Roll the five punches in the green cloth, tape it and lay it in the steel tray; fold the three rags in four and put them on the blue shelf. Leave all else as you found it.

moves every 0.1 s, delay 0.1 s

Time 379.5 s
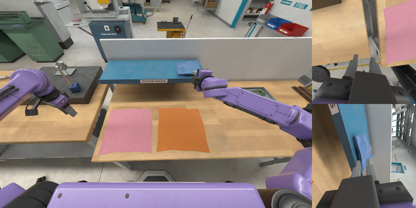C552 R553586371497537593499407537021e624572273 L389614323500600500594500467034e366570244 E500552

R505514484488500500500 L547502501500512500500
R507518480485500500500e504499493 L561502501500516500500
R509521477483501500500e505500492 L571503501500518500500
R509522475482501500500 L574504501500519500500
R509523474481501500500 L576504500500520499500
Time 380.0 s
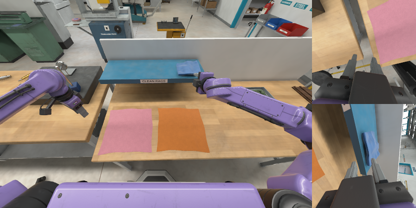C552 R555593363498554584499416554040e626572270 L412615324499600500586501448040e368563253 E500552

R508523474481501500500 L576504500500520499500
R508523474480500500500 L577504500500520499500e524473547
R508523474480500500500 L577505500500520499500e530475550
R509524474480501500500 L577507501500520499500e534479551
R508526474480501500500 L577509501500520499500e540482552
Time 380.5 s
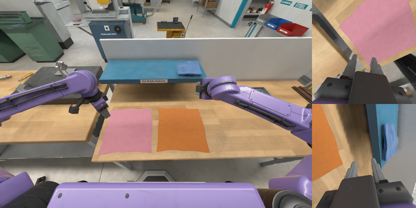C552 R558601354498572569499431572040e628571267 L438616324499600500571501430040e378553271 E500552

R508528474480501500500 L577511500500521499500e543487551
R508529474480501500500 L576514500500521499500e548492550
R509533472480501500500 L576518500500522499500e551497548
R509536471479501500500 L575521501500522499500e554503546
R509540470479500500500 L574524501500522499500e557509543
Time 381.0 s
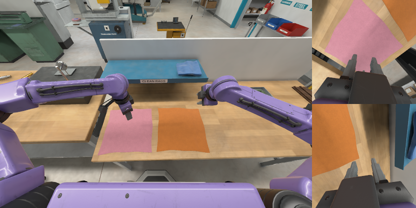C552 R562612344499588548501452588040e628571266 L467621325499600500549500413040e397549291 E500552

R508542470478500500500 L573527501500523498500e559514539
R508544471478500500500 L571530501500523498500e559519534
R508545471478501500500 L570533501501523498500e561524530
R508546471479501499500 L570534501501523499500e561527525
R508544472479501499500 L568533500501522499500e562529520
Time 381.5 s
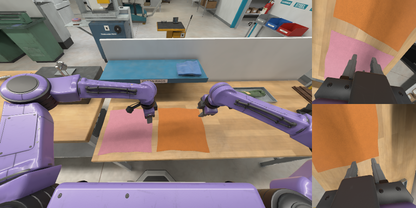C552 R565631332499598518501482598040e628574266 L498634326499600499517500402040e420556304 E500552

R507538476482501500500 L559529500501519499500e555528514
R505529481486500500500 L546522500500514499500
R503518488491500500500 L529514500500509499500
hold
L505503500501502499500
